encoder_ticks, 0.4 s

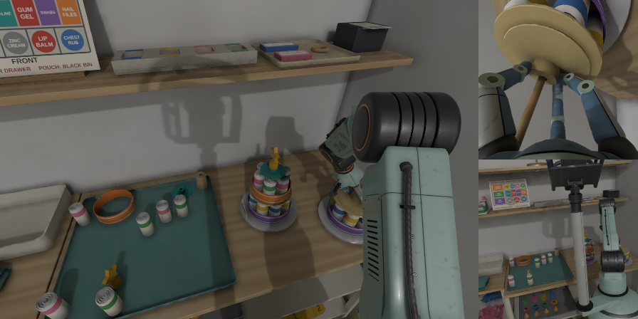R joints 32 36 94 -44 39 12, 424 -420 132, -8 -53 -84, 99 -16 1, 26, tips 0 -52 146, 5 2 147, -5 1 147. Torso joints 287. Base. Camera 51 178 730, 72 -29 -63, -37 -93 0
2412,2458,3115,1548,2494,2182,26,0,-52,146,5,2,147,-5,1,147,287,0,0,2048

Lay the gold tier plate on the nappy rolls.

2412,2458,3115,1548,2493,2182,44,0,-70,144,9,6,147,-9,5,147,287,0,0,2048
